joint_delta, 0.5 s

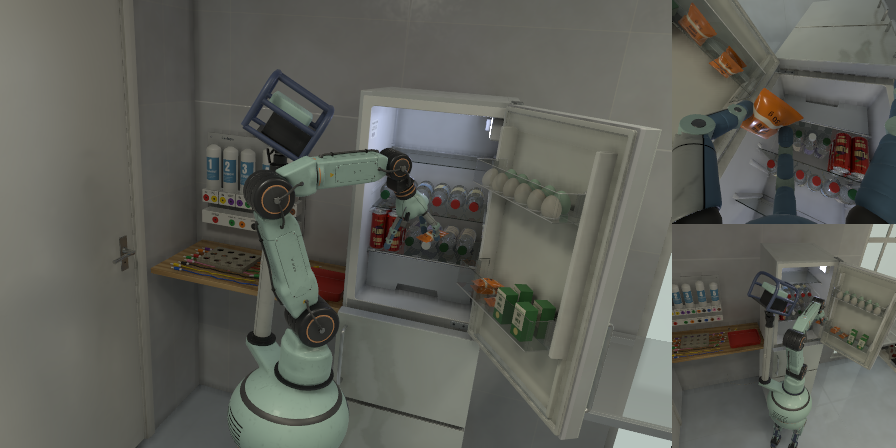R joints 1 -31 112 4 61 -103, 341 8 473, 55 4 -83, -18 98 -7, 96, tips 0 -45 147, 97 56 127, -7 7 147. Torso joints 317. Base. Camera -543 -1068 925, 46 83 -31, 88 -46 7

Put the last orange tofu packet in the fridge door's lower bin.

R496499501496500505497t500502500i500500500m500498499 B496495360
